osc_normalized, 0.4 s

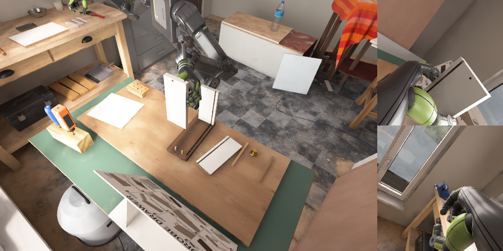R 499 -360 1107, 48 12 -87, 84 22 50, 9, tips 18 30 106, 18 64 107, 7 43 74, -10 40 66, -21 39 60. L 327 663 1149, 88 45 -16, 46 -89 -1, 78, tips 15 -1 125, 23 -95 125, 6 -95 125, -11 -43 56, -22 -42 51. Base. Camera 558 1145 1594, -33 -58 -74, -88 48 1

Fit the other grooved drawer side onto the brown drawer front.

[-0.003, 0.018, 0.008, -0.006, -0.002, 0.000, 0.81, 0.000, 0.000, 0.000, 0.000, 0.000, 0.000, 0.000, 0.000, 0.000, 0.000, 0.000, 0.000, 0.000, 0.000, 0.000, -0.004, 0.018, -0.009, -0.006, -0.001, 0.000, -0.31, 0.000, 0.000, 0.000, 0.000, 0.000, 0.000, 0.000, 0.000, 0.000, 0.000, 0.000, 0.000, 0.000, 0.000, 0.000, -0.002, 0.011, 0.002]
